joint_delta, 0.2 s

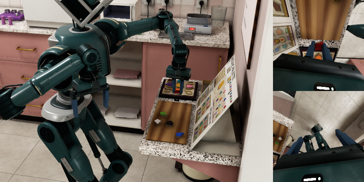R joints 128 89 -94 134 -64 114 -96, 255 -341 228, -1 0 -100, -55 -83 0, 110. L joints 102 49 -108 112 94 -79 -28, 424 202 73, 1 0 -100, -100 -1 -1, 25. Torso joints 380. Base. Camera 837 -1337 896, -33 82 -46, 93 38 0

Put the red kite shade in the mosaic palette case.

L499534500483499492186490
